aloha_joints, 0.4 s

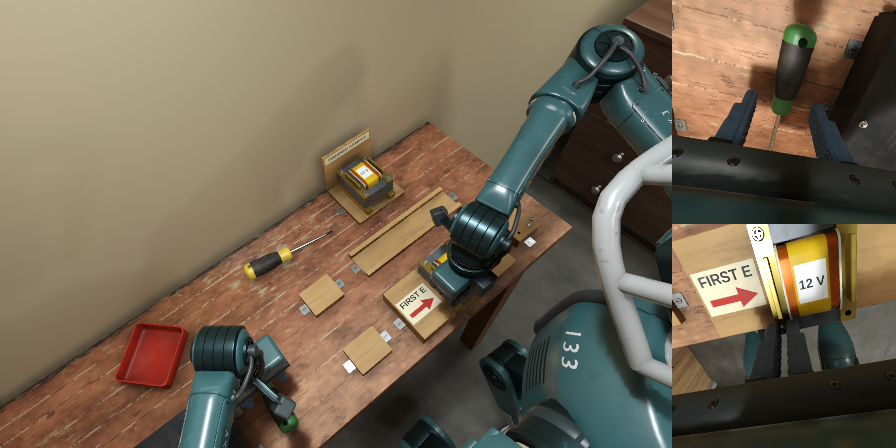R joints 106 15 -103 122 -80 76 -76, 290 -10 80, -1 -3 -100, 0 -100 3, 8. L joints 91 77 -95 117 -90 86 -141, 380 346 59, -1 -1 -100, 1 100 -1, 54. Torso joints 291. Base. Camera 143 298 787, 47 -28 -84, -61 -78 -9
[1.595, 1.339, -1.662, 2.036, -1.576, 1.510, -2.455, 0.49, 1.851, 0.261, -1.800, 2.133, -1.404, 1.322, -1.321, 0.07, 0.291, 0.000, 0.000, 0.000]

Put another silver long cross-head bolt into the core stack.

[1.595, 1.339, -1.662, 2.036, -1.576, 1.510, -2.455, 0.49, 1.850, 0.264, -1.800, 2.134, -1.405, 1.323, -1.324, 0.21, 0.291, 0.000, 0.000, 0.000]
